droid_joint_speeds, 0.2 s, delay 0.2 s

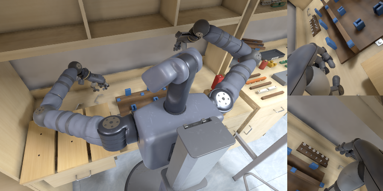R joints 112 63 -71 122 -93 98 -122, 446 -245 1107, 0 0 -100, 100 0 0, 96, tips 15 -12 123, 21 106 124, 4 106 125, -13 107 122, -28 104 102. L joints 77 55 -73 88 115 -77 -62, 529 236 885, 0 0 -100, 2 100 0, 8, tips 17 -30 106, 18 -64 107, 6 -43 74, -10 -40 66, -21 -40 59. Torso joints 592. Base. Camera -264 227 1624, 65 -23 -72, -33 -94 1

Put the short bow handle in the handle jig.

[0.00, 0.01, 0.00, 0.02, 0.00, 0.00, 0.01, 0.00, 0.000, 0.000, 0.000, 0.000, 0.000, 0.000, 0.000, 0.000, 0.000, 0.000, 0.000, 0.000, 0.000, 0.000, 0.000, 0.05, -0.62, -0.23, -1.29, -0.05, -0.57, -1.41, 0.88, 0.000, 0.000, 0.000, 0.000, 0.000, 0.000, 0.000, 0.000, 0.000, 0.000, 0.000, 0.000, 0.000, 0.000, 0.000, 0.004, 0.000, 0.000, 0.00]
